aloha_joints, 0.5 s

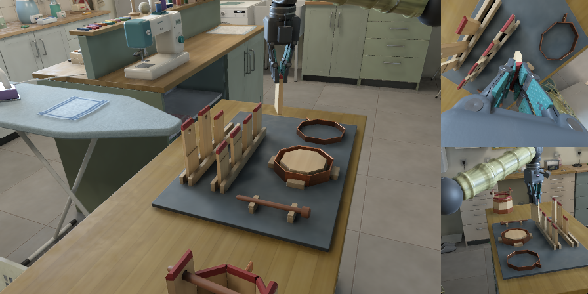R joints 107 57 87 92 -81 -100 -72, 778 -388 246, 2 0 -100, -95 -31 -1, 9. Torso joints 595. Camera 670 530 532, 26 -84 -48, -96 -27 -5
[1.864, 0.989, 1.519, 1.611, -1.414, -1.745, -1.253, 0.08, 0.595]

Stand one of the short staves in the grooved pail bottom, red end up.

[1.814, 1.116, 1.518, 1.949, -1.414, -1.677, -1.328, 0.00, 0.596]
